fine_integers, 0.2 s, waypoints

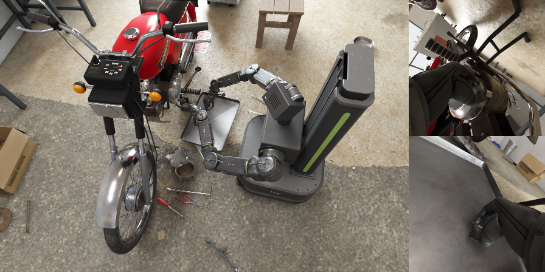R 510 -342 1, -12 9 -99, 63 78 -1, 0, tips 15 31 90, 16 44 91, 6 36 57, -8 33 52, -18 33 46. L 652 -166 279, 100 5 5, -6 98 18, 12, tips 12 -22 105, 13 -57 105, 5 -36 62, -9 -33 55, -18 -33 50. Base. Camera 161 655 1551, 19 -44 -88, -96 -26 -7
51024,-34233,63,-9956,-28283,-642,0,1522,3117,8962,1633,4413,9113,551,3648,5712,-802,3324,5155,-1776,3288,4642,65225,-16648,27875,971,15232,1882,1205,1242,-2200,10506,1266,-5722,10529,518,-3608,6207,-869,-3348,5542,-1830,-3316,4983,0,0,0

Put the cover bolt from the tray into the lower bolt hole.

51003,-34233,-11,-9953,-28284,-638,0,1570,3470,8805,1667,4149,9016,551,3648,5474,-800,3422,4921,-1775,3389,4414,65228,-16647,27860,972,15244,1882,1201,1227,-2214,10505,1252,-5614,10556,534,-3623,6209,-875,-3349,5556,-1812,-3317,4987,15,4,1
